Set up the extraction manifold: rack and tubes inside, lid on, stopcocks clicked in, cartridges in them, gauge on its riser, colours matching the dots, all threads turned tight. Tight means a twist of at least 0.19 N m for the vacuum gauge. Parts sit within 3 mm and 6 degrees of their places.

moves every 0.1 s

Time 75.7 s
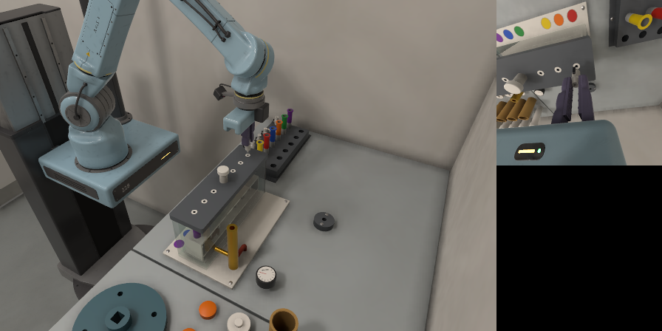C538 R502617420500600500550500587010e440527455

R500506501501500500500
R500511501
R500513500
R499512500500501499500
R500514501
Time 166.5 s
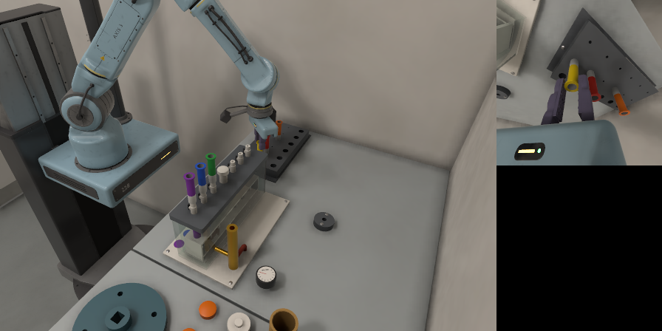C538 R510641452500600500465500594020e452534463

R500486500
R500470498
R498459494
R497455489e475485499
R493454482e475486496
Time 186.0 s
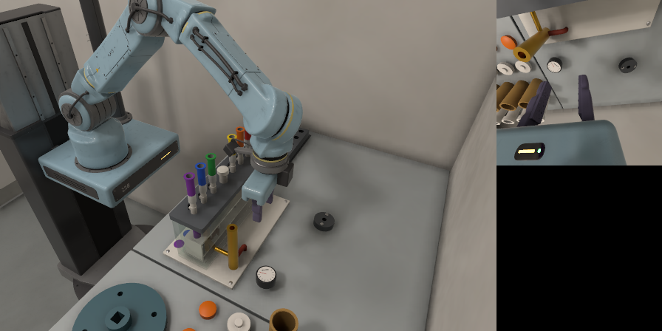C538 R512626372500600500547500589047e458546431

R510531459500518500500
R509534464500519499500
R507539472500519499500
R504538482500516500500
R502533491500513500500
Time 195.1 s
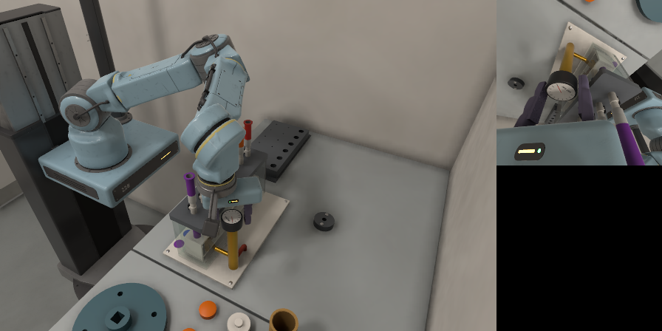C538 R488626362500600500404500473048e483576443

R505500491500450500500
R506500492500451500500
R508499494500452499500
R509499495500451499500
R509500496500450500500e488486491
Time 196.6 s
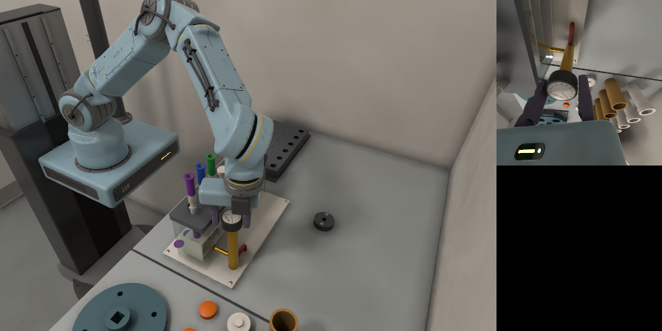C538 R499626363500600500600500497048e462550431

R496500509500455500487
R497500505500472500500
R498500501500490500500
hold
hold
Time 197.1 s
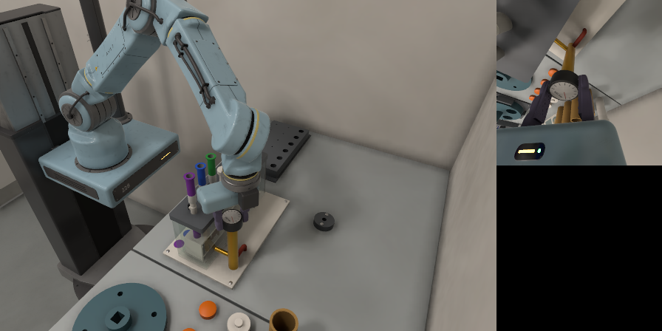C538 R498626365501600500591500540041e457546430

hold
R500500500500501500490
hold
hold
hold
R500500499500502500500
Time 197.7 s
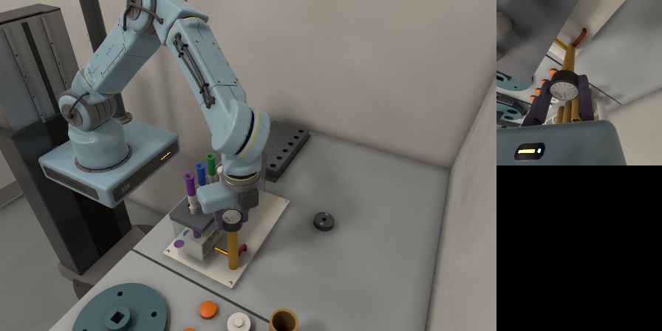C538 R498626365501600500592500540040e457546430

R501500497500513500500
R501500495500527500500
R501500493500540500500e515511506
R499500491500549500500
R498500491500552500500
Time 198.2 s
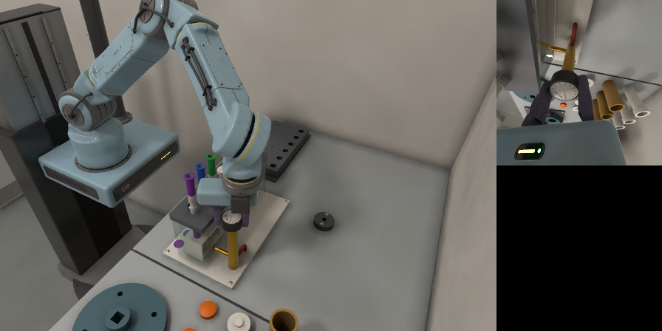C538 R498626362501600500599499483040e463550432

R496501491500553500500
R494501492500553500500
R493501493500553500500
R492501495500552500500e515516507
R491501497501552500500e515517508
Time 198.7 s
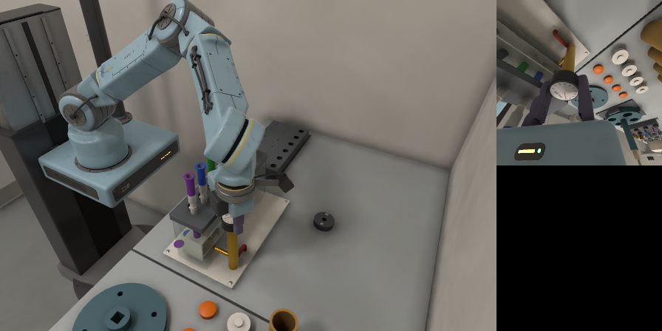C538 R495626358501600499539499408040e470558435

R490501499501553500500
R490501500501553501500
R490501502501553501500
R491501504501553500500
R492501506501553500500
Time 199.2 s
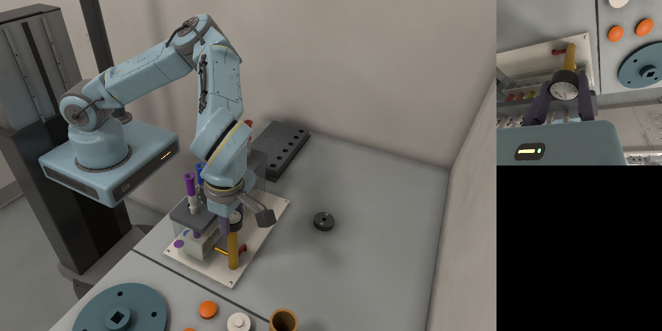C538 R491626359500600499443500418040e478567440

R493500507501553500500e515523511
R495500508501552500500
R496500509501553500500
R498500509500553500500
R500500509500549500500
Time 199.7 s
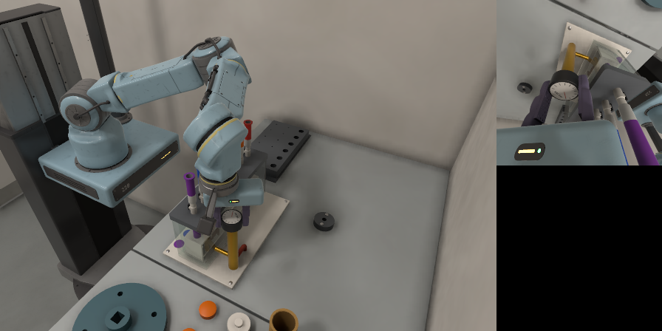C538 R488626363500600500400500504040e485580445

R500500506500531500500
R500500502
hold
hold
R499500500500500500510
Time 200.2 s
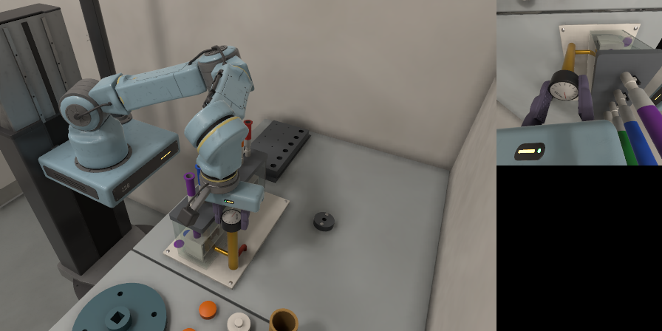C538 R489626365500600500405500531040e487584446

R499500500500500500508
hold
hold
R499500499500494500500
R497500498500484500500
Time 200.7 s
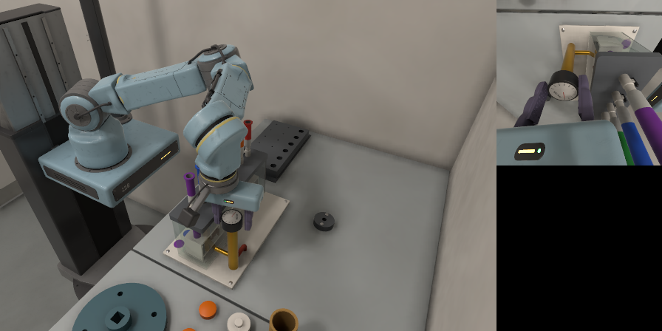C538 R488626364500600500403500525048e487583446

R497500495500471500500
R499500492500458500500
R501500490500450500500
R504500490500447500500e487478488
R506500490500446500500e487480487
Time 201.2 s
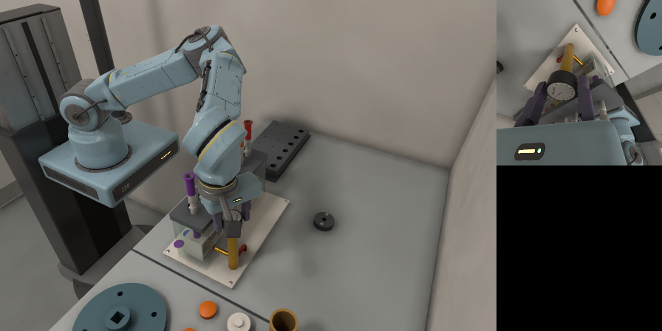C538 R488627360500600500419500442048e481572442

R507500492500446500500e486480487
R509499494500447499500e486481488
R511500496500447500500
R510500498500447500500
R510499500500447500500
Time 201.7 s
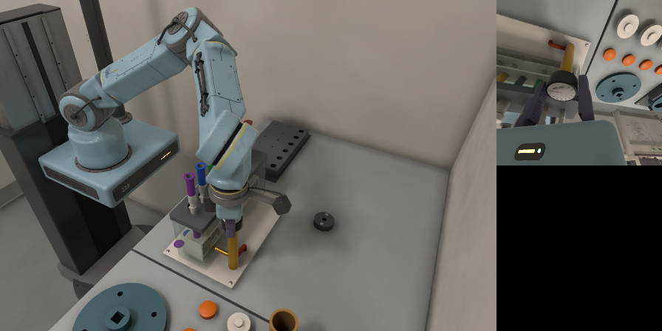C538 R493626357500600500507500400048e473562436

R510499502500447500500
R510500504500448500500
R509500507500447500500
R508500508500447500500e489488497
R506500509500447500500e489488498
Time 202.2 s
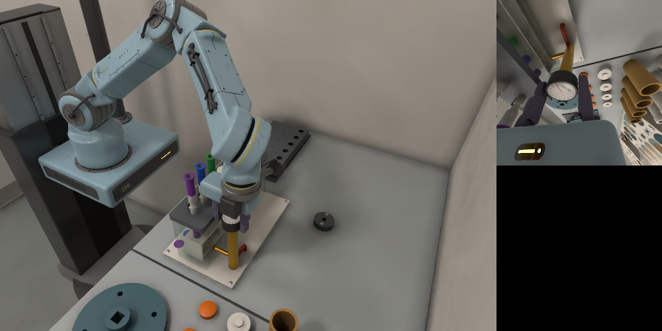C538 R499627360500600500589499454048e466554432

R503500510500447500500e487487497
R500499511500447500500
R497500510500447500500
R496500507500459500487
R497500503500481500500
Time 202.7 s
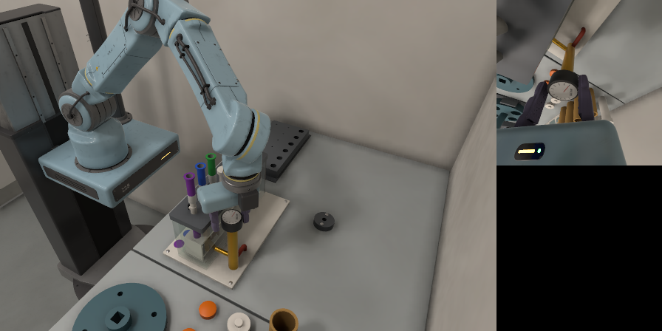C538 R498626365501600500592499539047e458547430

hold
R499500500
hold
R499500500500500500500
R499500500500500500490
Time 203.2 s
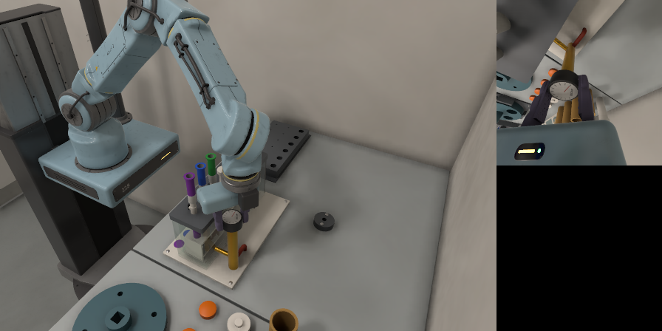C538 R498626365501600500592499540041e457546430

hold
R500500499500508501500
R501500497500521501500
R500500494500534500500
R500500492500545500500
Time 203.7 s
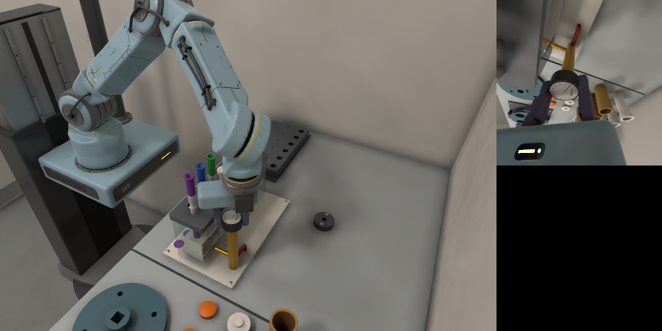C538 R498626363501600500600499503040e460548431

R498500491500551501500
R497500491500553500500e517516506
R495500492501553500500e517516506
R494500493501552500500
R492500495500553501500
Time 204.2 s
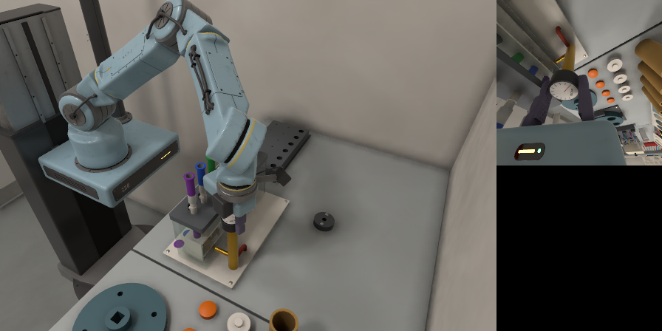C538 R497626359501600500564499423040e468556434

R491500496500553501500
R491500498501553500500
R490500499501553500500
R491500501501553501500
R491500503501552500500e515520510
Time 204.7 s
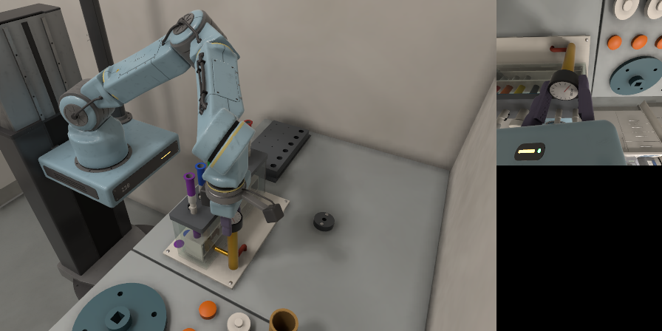C538 R491626358500600499459499409040e475564438

R492500505501553500500
R493500506501553500500
R494500507501553500500
R496500508500553500500
R498500509500553500500
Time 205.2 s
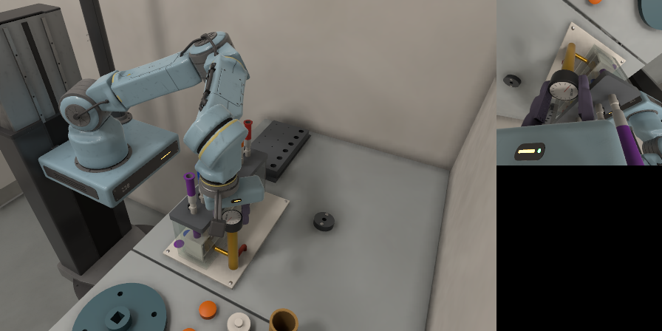C538 R488627362500600500401500486040e483576444

R499500509500553500500
R500500507500541500500
R500500503500519500500
R499500500500505500500
R499500500
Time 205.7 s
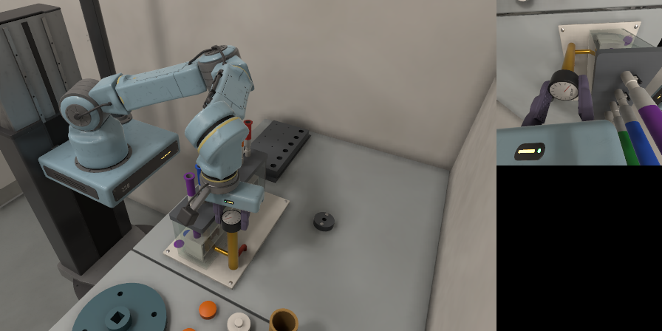C538 R489627365500600500406500533040e487584446

hold
R499500500500499500510
R499500500500499500508
hold
hold
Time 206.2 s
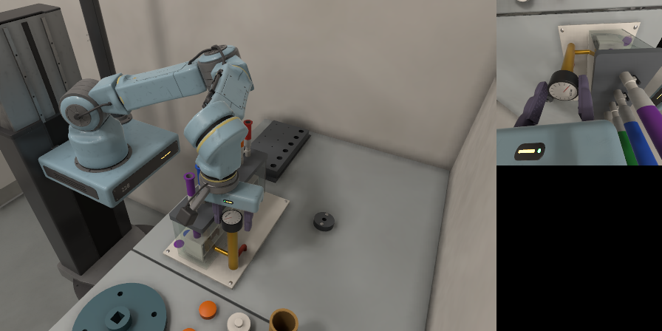C538 R488627365500600500406500533049e487584446

R499500499500494500500
R497500497500485500500e497493498
R497500495500471500500
R498500492500457500500
R501499489500449500500
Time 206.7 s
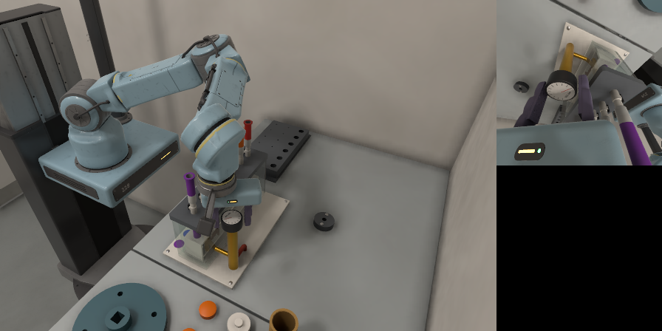C538 R487627362500600500402500481049e484578445

R503500489500447500500e487478487
R506500491500446500500e487480488
R508500493500447500500e486479488
R509499493500447499500e486480488
R510500495500446500500
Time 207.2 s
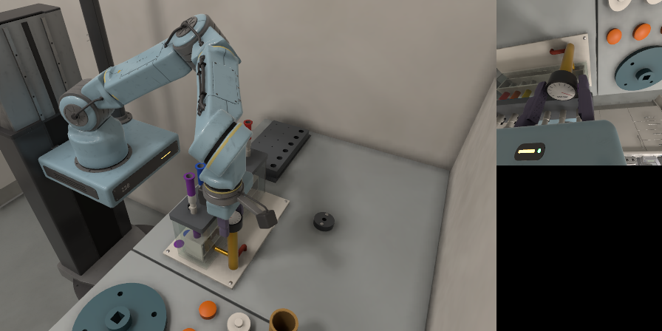C538 R491627357500600500465500406049e476566438

R510500498500446500500
R511499500500446500500
R510499502500447500500
R511500505500447500500
R509500507500447500500
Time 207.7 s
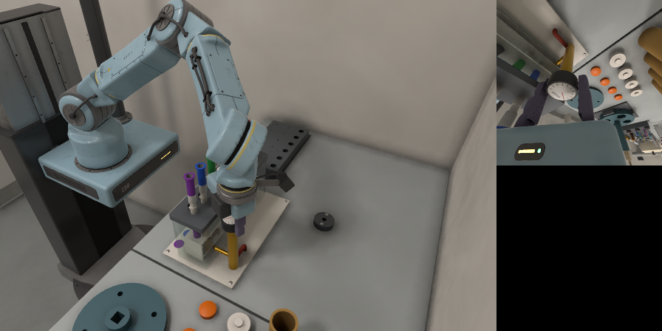C538 R497627358500600499562499422049e469557433

R507500508500446500500e488488496
R506500509500446500500e489489497
R504500510500447500500
R500499511500447500500
R496500510500446500500
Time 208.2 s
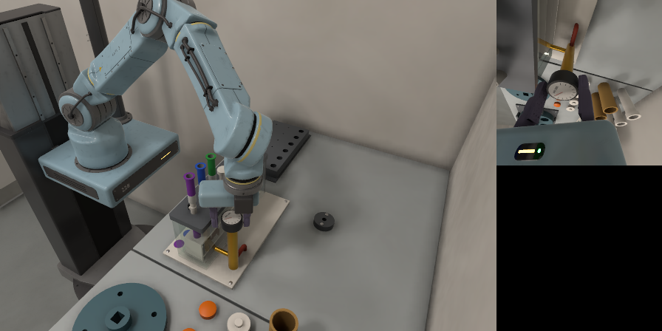C538 R499627363501600500600500503049e461549431

R496500507500459500487
R498500503500481500500
hold
R499500500
hold
hold
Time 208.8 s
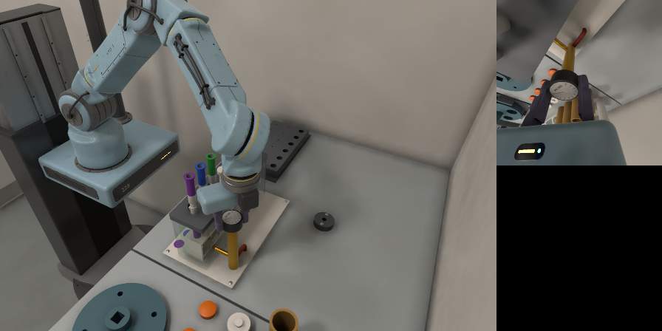C538 R498627365501600500592499540041e457546430

R500500500500500500490
hold
hold
hold
R500500499500507500500
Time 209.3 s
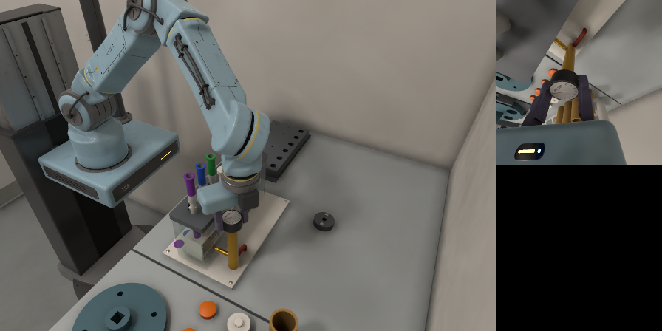C538 R498627365501600500592499539040e457546430

R501500497500520500500
R501500494500534501500
R500500492500546500500
R498500491500552500500e517515506
R497500491500553501500
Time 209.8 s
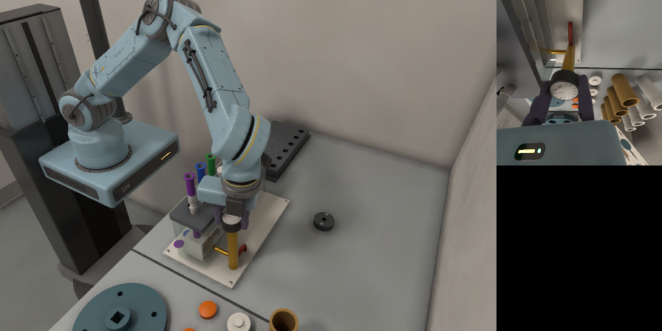C538 R498627361501600499593499463040e463551432

R495500492500553500500
R494500493500553500500
R492500495501553500500
R491500496501553500500
R491500498501552500500e515516508
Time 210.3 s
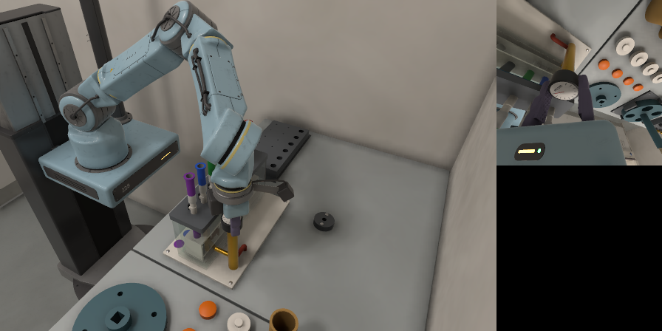C538 R494627358501600499518499402040e470559435

R490500500501553500500
R490500501501553500500
R491500503501553500500
R492500505501553500500
R493500506501553500500
